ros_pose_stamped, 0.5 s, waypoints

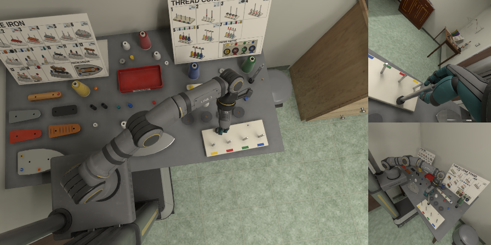R 201 -487 172, 0 0 -100, -96 27 0, 17, tips 13 25 104, 18 54 105, 3 55 105. Base. Camera 48 -311 1095, 19 -3 -98, -15 -99 0
pose: {position: {x: 0.2006, y: -0.4871, z: 0.1717}, orientation: {x: -0.606, y: 0.795, z: -0.001, w: 0.000}}
gripper: {position: 0.0167}
thumb: {thumb_x: 0.0131, thumb_y: 0.0250, thumb_z: 0.1040}
index: {index_x: 0.0180, index_y: 0.0539, index_z: 0.1052}
middle: {middle_x: 0.0034, middle_y: 0.0549, middle_z: 0.1055}
base: {forward: 0.0000, left: 0.0000, turn_left: 0.000}

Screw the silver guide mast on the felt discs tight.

pose: {position: {x: 0.2010, y: -0.4880, z: 0.1723}, orientation: {x: -0.881, y: 0.474, z: -0.001, w: 0.001}}
gripper: {position: 0.0178}
thumb: {thumb_x: 0.0131, thumb_y: 0.0240, thumb_z: 0.1050}
index: {index_x: 0.0180, index_y: 0.0533, index_z: 0.1054}
middle: {middle_x: 0.0034, middle_y: 0.0545, middle_z: 0.1054}
base: {forward: 0.0000, left: 0.0001, turn_left: 0.000}
